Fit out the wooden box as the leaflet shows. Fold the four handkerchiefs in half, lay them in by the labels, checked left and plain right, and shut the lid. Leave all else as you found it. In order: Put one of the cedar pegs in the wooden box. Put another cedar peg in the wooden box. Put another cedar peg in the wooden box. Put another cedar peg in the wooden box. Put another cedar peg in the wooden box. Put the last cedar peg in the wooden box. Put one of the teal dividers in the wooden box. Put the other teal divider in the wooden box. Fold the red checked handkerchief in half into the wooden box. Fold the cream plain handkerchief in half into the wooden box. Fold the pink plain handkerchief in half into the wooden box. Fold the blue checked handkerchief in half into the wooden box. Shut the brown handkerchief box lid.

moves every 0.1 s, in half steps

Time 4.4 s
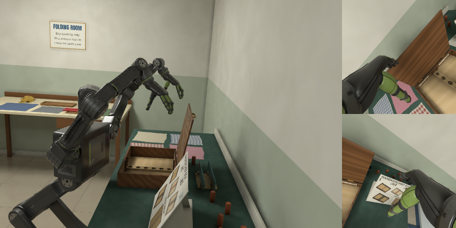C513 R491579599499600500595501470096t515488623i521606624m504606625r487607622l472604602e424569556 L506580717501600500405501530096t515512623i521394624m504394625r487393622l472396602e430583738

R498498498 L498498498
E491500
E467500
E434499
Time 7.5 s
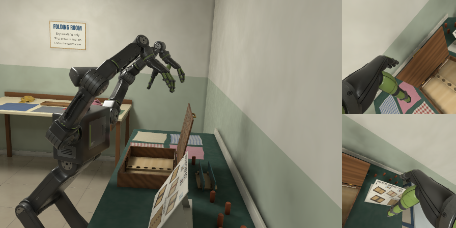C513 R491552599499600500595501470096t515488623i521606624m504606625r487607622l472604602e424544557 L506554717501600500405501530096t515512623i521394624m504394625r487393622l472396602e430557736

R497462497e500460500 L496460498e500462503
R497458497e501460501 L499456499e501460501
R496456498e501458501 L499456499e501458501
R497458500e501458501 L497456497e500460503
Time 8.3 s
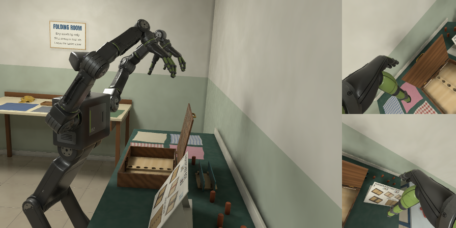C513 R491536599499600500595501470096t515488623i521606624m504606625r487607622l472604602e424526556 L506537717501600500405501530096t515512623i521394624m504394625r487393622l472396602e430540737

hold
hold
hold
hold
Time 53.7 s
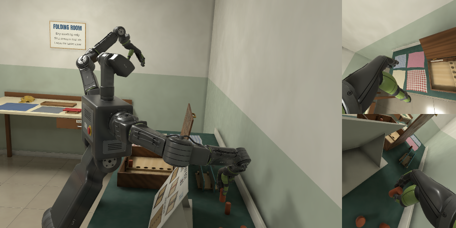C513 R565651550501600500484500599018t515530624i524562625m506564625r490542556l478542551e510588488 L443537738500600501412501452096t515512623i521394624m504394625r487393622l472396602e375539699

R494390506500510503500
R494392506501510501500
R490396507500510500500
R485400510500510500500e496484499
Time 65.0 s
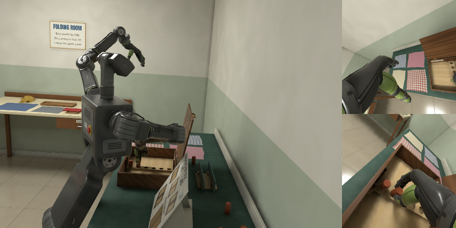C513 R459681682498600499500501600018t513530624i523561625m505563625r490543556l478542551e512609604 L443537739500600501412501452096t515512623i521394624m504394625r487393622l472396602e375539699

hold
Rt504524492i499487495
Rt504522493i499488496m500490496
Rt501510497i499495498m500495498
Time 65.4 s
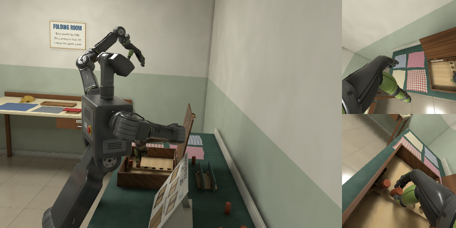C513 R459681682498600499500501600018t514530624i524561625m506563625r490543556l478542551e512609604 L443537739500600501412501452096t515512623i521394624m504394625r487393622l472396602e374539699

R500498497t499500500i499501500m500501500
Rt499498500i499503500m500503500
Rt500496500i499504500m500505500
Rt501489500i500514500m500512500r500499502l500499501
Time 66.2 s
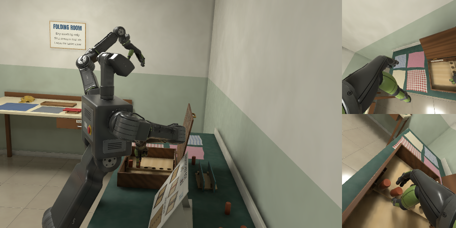C513 R459681681498600499500501600043t514518624i524575625m506576625r490541563l478539556e513609604 L443537739500600501412501452096t515512623i521394624m504394625r487393622l472396602e374539699

Rm500499500r500499505l501499504
hold
hold
R500472497l500500501e501506496
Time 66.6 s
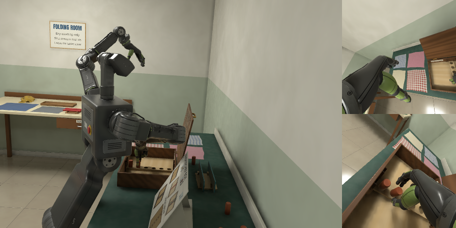C513 R459681681498600499500501600043t515518624i524575625m506575625r490540566l479539559e513609604 L443537739500600501412501452096t515512623i521394624m504394625r487393622l472396602e374539699

R498442496e507514487
R501420490e511516483
R504408479499504499500e509518481
R509402467500506497500e514506483
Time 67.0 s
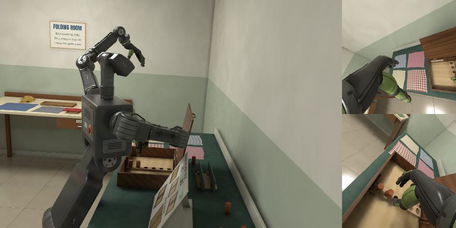C513 R460663679498600499502501600043t515518624i524575625m506575625r490540566l479539560e515612600 L443537739500600501412501452096t515512623i521394624m504394625r487393622l472396602e374539699

R512404459501508499500e521482484
R516408452501510499500e528452488
R517410447500510497500e528440488
R524420440499510499500e526462478
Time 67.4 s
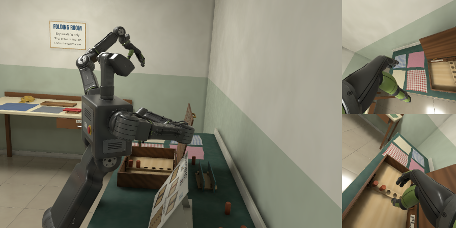C513 R464643669500600500509500600043t515518624i524575625m506575625r490540566l479539560e521605596 L443537739500600501412501452096t515512623i521394624m504394625r487393622l472396602e374539699

R531428433499508499500e530474465
R541442425
R548450421500504500500
R552456417
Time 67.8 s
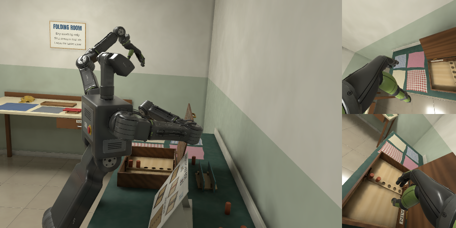C513 R473632653500600501513499599043t515518624i524575625m506575625r490540566l479539560e529600585 L443537739500600501412501452096t515512623i521394624m504394625r487393622l472396602e374539699

R553458415
R552460417
R552460417499502499500
R555460417
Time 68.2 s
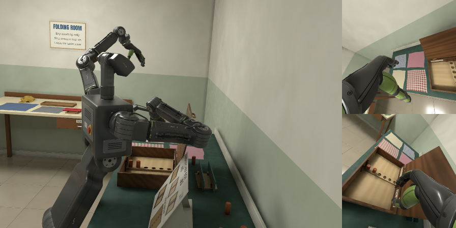C513 R485623636501600501514499599043t515518624i524575625m506575625r490540566l479539560e537597565 L443537739500600501412501452096t515512623i521394624m504394625r487393622l472396602e374539699

R555460417
R553460415
R553460415499502501500
R553462415
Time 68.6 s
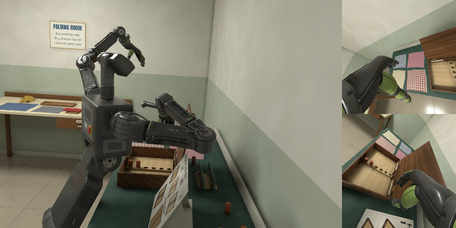C513 R497615618500600500515500599043t515518624i524575625m506575625r490540566l479539560e538593540 L443537739500600501412501452096t515512623i521394624m504394625r487393622l472396602e374539699

R553466415e473484378
R552474414500498500500
R552482411500496500500
R553490410500494500500
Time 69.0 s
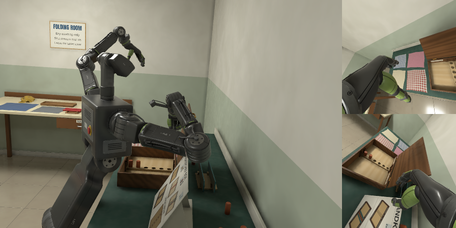C513 R508610600500600501513499599043t515518624i524575625m506575625r490540566l479539560e530592512 L443537739500600501412501452096t515512623i521394624m504394625r487393622l472396602e375539699

R554496408499494499500
R553498407497492500500
R551496405499492501500
R552496408500492500500
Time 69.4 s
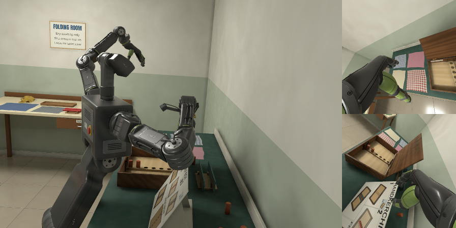C513 R520609580499600500508500600043t515518624i524575625m506575625r490540566l479539560e511590489 L443537738500600501412501452096t515512623i521394624m504394625r487393622l472396602e375539699

R552496408499494499500
R553498410499494499500
R554500408499492499500
R557504411499490499500
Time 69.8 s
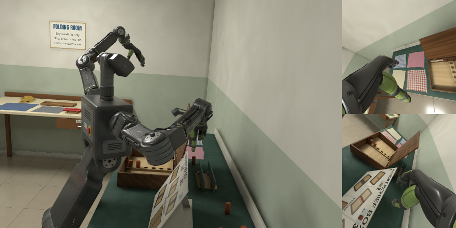C513 R532609560500600500503500600043t515518624i524575625m506575625r490540566l479539560e494582478 L443537738500600501412501452096t515512623i521394624m504394625r487393622l472396602e375539699

R559510415500488500500
R562516418500488500500
R563522419499486499500
R565524421499486499500
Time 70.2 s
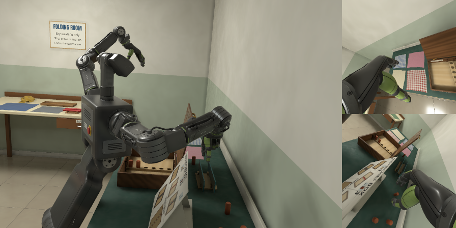C513 R545613542500600501493499600043t515518624i524575625m506575625r490540566l479539560e490581476 L443536738500600501412501452096t515512623i521394624m504394625r487393622l472396602e375539699

R565524423499486499500
R565524423499486499500
R562524426497486500500
R551520441497488500500
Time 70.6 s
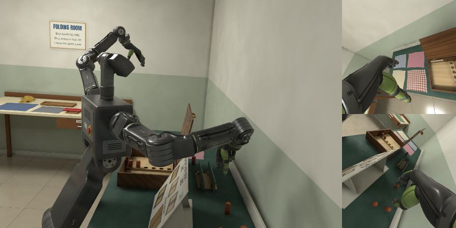C513 R559619526499600500483499599043t515518624i524575625m506575625r490540566l479539560e497584479 L443536738500600501412501452096t515512623i521394624m504394625r487393622l472396602e375539699

R534514461499492499500
R515504481499496499500
R503498494
hold
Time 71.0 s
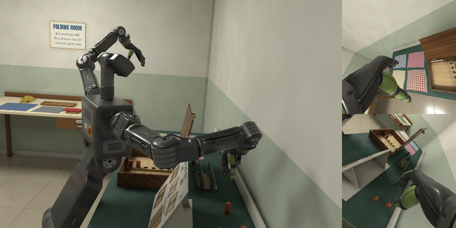C513 R562620522500600500481500598043t515518624i524575625m506575625r490540566l479539560e500586481 L443536738500600501412501452096t515512623i521394624m504394625r487393622l472396602e375539699

hold
R499498501
hold
R500500503
R499498504
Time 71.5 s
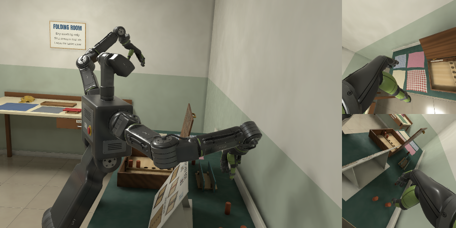C513 R562620522500600500481500598043t515518624i524575625m506575625r490540566l479539560e501586481 L443536738500600501412501452096t515512623i521394624m504394625r487393622l472396602e375539699

R497498503
hold
hold
hold
R499504501
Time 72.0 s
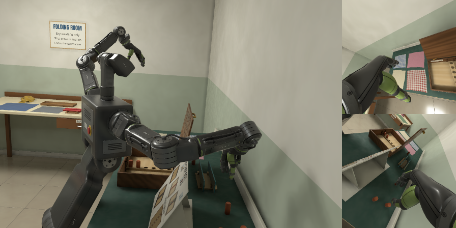C513 R562620523500600500481500598043t515518624i524575625m506575625r490540566l479539560e501586481 L443536738500600501412501452096t515512623i521394624m504394625r487393622l472396602e375539699

R502512504500498500500
R503520506503496500500
R503528508504496501500
R503536508504496501500
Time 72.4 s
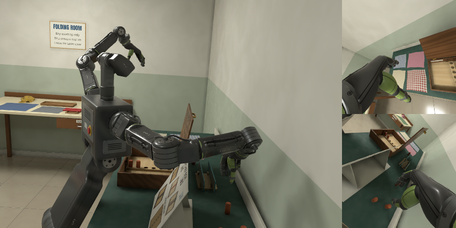C513 R563626524499600502478498598043t515518624i524575625m506575625r490540566l479539560e501587482 L443536738500600501412501452096t515512623i521394624m504394625r487393622l472396602e375539699

R503544511504496501500
R503550511504496501500
R503556511503494500500
R502560510501494501500e511508505
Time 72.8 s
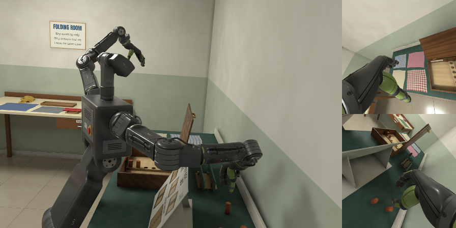C513 R564638527498600504474495597043t515518624i524575625m506575625r490540566l479539560e503589483 L443536738500600501412501452096t515512623i521394624m504394625r487393622l472396602e375539699

R500562508501494501500e511506505
R500562506e510496507 Le497498500
R497562503500496500500e509498505
R496564499499496499500e509496505
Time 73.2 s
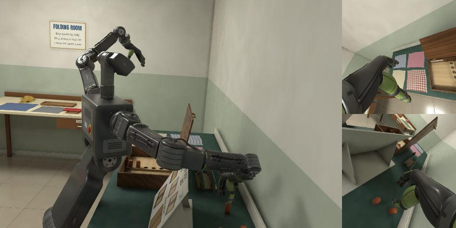C513 R564651528497600505471495596043t515518624i524575625m506575625r490540566l479539560e505589484 L443537738500600501412501452096t515512623i521394624m504394625r487393622l472396602e374539700

R493562493497496497500e510498504
R493552490497496497500e509498503
R491548489496496499500e506502503
R493540487496498499500e504500504 Le503500497
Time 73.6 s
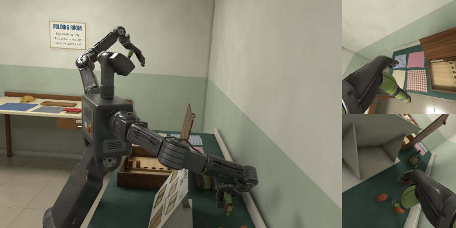C513 R562662525499600502468498595043t515518624i524575625m506575625r490540566l479539560e507589486 L443537738500600501412501452096t515512623i521394624m504394625r487393622l472396602e374539700

R493532487496498499500e503500503
R496524490497498497500e504500501
R494520492e504500501
R496510496e503498500
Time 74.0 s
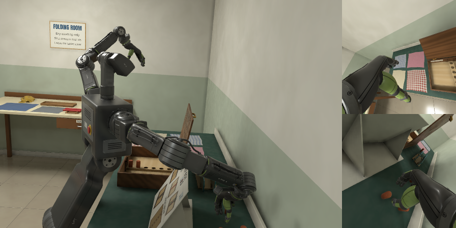C513 R562668523500600501468499595043t515518624i524575625m506575625r490540566l479539560e508589486 L443536738500600501412501452096t515512623i521394624m504394625r487393622l472396602e374539699

R497502497e499500499
Re499500499
hold
hold
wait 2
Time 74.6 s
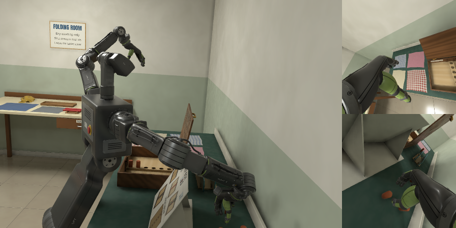C513 R562668523500600501468499595043t515518624i524575625m506575625r490540566l479539560e508589486 L443536738500600501412501452096t515512623i521394624m504394625r487393622l472396602e374539699

R497510500t501503500i500498500m500499500
R497524500t501508499i500496499m500497499r500500498l500500499
R499536499t500501500i500499500m500499500r499500500l501500500
R499542499l501500500
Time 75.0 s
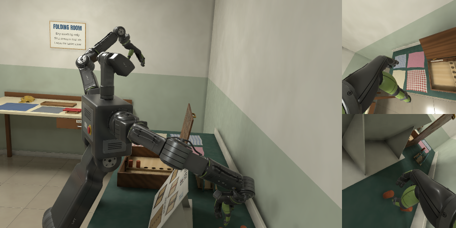C513 R561673523500600500468499595035t515523624i524573625m506573625r490540565l479539559e509590488 L443536738500600501412501452096t515512623i521394624m504394625r487393622l472396602e374539699

R499548499499500499500r500500501
R496546499
R496536499
R499524499e503516506
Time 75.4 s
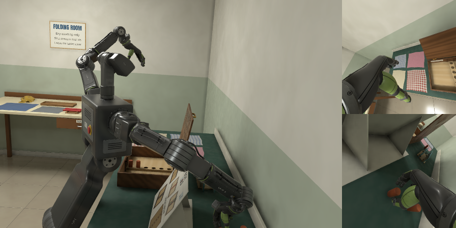C513 R561682523500600500467500595039t515520624i524574625m506574625r490540566l479539560e513592491 L443537738500600501412501452096t515512623i521394624m504394625r487393622l472396602e374539699

Re501514501
R497502500
hold
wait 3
R497496500
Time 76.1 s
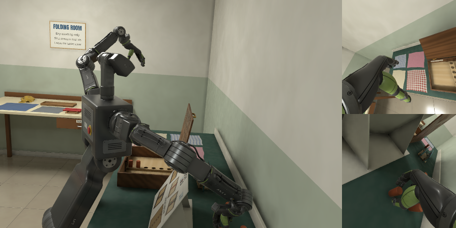C513 R561684523500600500467500595039t515520624i524574625m506574625r490540566l479539560e513594491 L443536738500600501412501452096t515512623i521394624m504394625r487393622l472396602e374539699

hold
hold
hold
Rt500505500i500495500m500495500
hold
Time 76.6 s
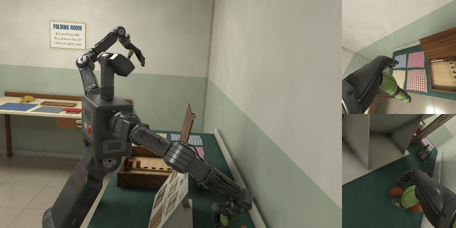C513 R561684523500600500468500595035t515522624i524571626m506571625r490540566l479539560e512594491 L443536738500600501412501452096t515512623i521394624m504394625r487393622l472396602e374539699

Rt500505500i500495500
Rt500504500i500495500m500495500
Rt500504500i500495500
Rt500504500i500495500m500495500
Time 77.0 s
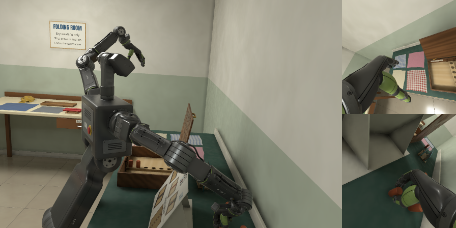C513 R561684523500600500468500595024t515527624i524565626m506566625r490540566l479539560e513594491 L443536738500600501412501452096t515512623i521394624m504394625r487393622l472396602e374539699

Rt500504500i500494500m500495500
Rt500499500i500494500m500495500
Rt500505499i500498499m500498499
R499498499t501516496i499495498m500495498r500500498l500500498
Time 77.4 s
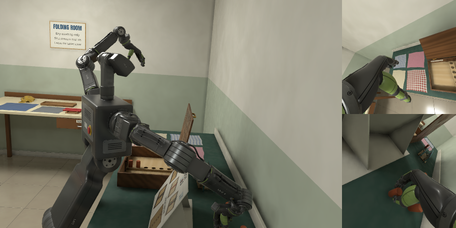C513 R561684523500600500467500595021t515527625i524562626m506563625r490540566l479539559e513594491 L443537738500600501412501452096t515512623i521394624m504394625r487393622l472396602e374539699

Rt503526491i498492496m499492496r500500497l500500497
Rt503526490i498489496m499489495
Rt503525491i498487496m499487495r500500497l501500497
Ri498486495m500487494r500500497
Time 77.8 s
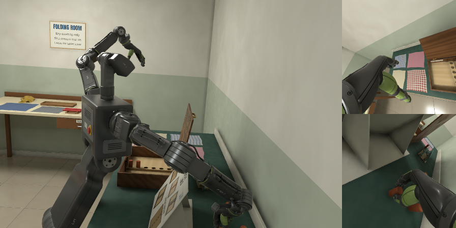C513 R561684523500600500467500595018t515531624i524562625m505564625r490540562l479539556e512594491 L443536738500600501412501452096t515512623i521394624m504394625r487393622l472396602e374539699

Rl501501498
Rt502521493i498488496m500489495r500500497l500500498
Rt501517495i498491497m500491496l500500498
R497484500r500501497l500500498
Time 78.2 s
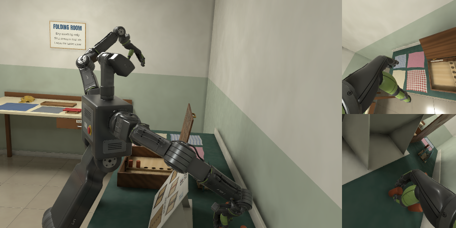C513 R561684523500600500467500595018t515530624i524562625m506563625r490540559l479539553e512594491 L443537738500600501412501452096t515512623i521394624m504394625r487393622l472396602e374539699

R497458500l500501498
R499428499m500491497
R499404499r499501499l500501499
R497392500
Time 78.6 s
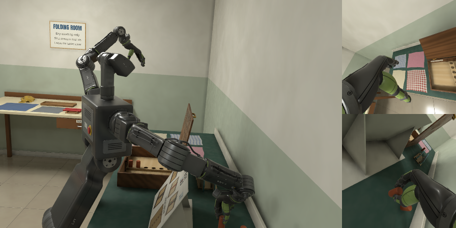C513 R561667523501600500467500595018t515530624i524562625m506563625r490541557l479540552e507591486 L443536738500600501412501452096t515512623i521394624m504394625r487393622l472396602e374539699

R497390503501504501500t502519494i498490497m500490496r500501499l500501499
R497390503501506501500t503522493i498489497r500501499
R499392504499508501500t503524491i498488496m499488494
R497392506499510501500t503525491i498487496r500501499l500501500
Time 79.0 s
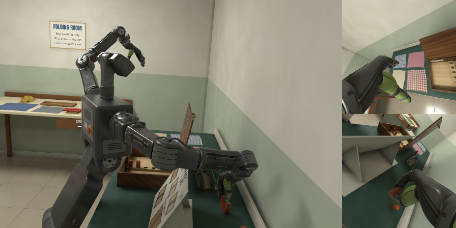C513 R561644523500600500472500596018t515530624i524562625m506563625r490542556l478541551e501588482 L443536738500600501412501452096t515512623i521394624m504394625r487393622l472396602e374539699

R499390507500512500500
R497392509500512500500m500488495
R493398513501510501500t503523492i498489496m501489496
R484410523501512501500t503525491i498488495m500488495
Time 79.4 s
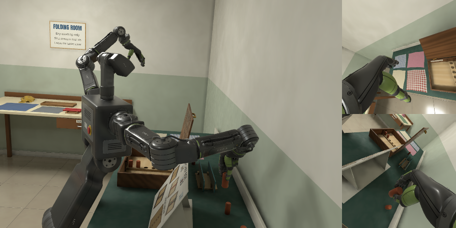C513 R560622526500600500481500598018t515530624i524561625m506563625r490543556l478542551e499587481 L443536738500600501412501452096t515512623i521394624m504394625r487393622l472396602e374539699

R473426540500514500500t503523492i498489496m500489495
R458444559500516500500t502518494i498491497m500491496
R447458573500518500500
R438468582501520501500t502519494e489510495 Le499500499
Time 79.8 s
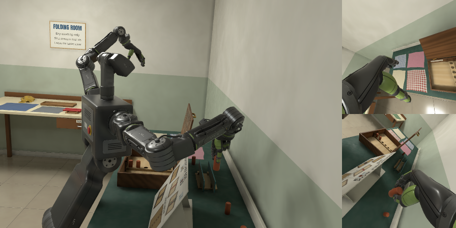C513 R551611539500600500493500600018t515530624i524562625m506563625r490543556l478542551e497587479 L443536738500600501412501452096t515512623i521394624m504394625r487393622l472396602e374539699

R436470585501520501500t502518494
R438470585501518501500t502520494i498490497m500490496
R438474585501518501500t502523492i498491497m499487495
R440480586501518501500t502525491i498490496m499486494
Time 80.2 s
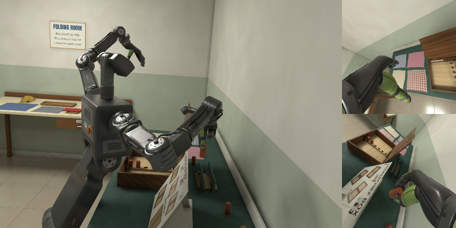C513 R538605558501600500507500600017t515530624i523560625m506564625r490543556l478542551e497588479 L443536738500600501412501452096t515512623i521394624m504394625r487393622l472396602e374539699

R441488588501518501500
R444496590501518501500t502521493i499492497m500488495
R447506590501518501500t501517495i499494498m500490496
R448512592501518501500
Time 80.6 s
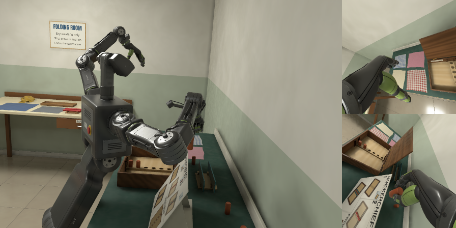C513 R526605577500600500520500598017t516530624i523560625m506564625r490543556l478542551e504584484 L443537738500600501412501452096t515512623i521394624m504394625r487393622l472396602e374539699

R447514593501518501500t501520493i499493497m500488495
R447516593500516500500t501523492i499491497m500487495e564454561
R448516592500516500500t501525491i498490497m500486494
R447514590503518500500
